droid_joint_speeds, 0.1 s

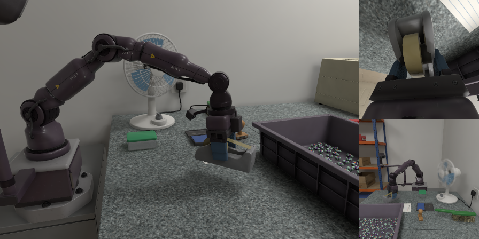R joints 22 48 -6 63 2 62 -164, 500 -241 87, 10 -9 -99, 68 73 0, 58. Camera 253 -760 361, 22 92 -32, 97 -23 0

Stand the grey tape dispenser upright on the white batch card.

[0.04, 0.00, 0.24, -0.01, -0.04, -0.05, -0.55, 0.70]
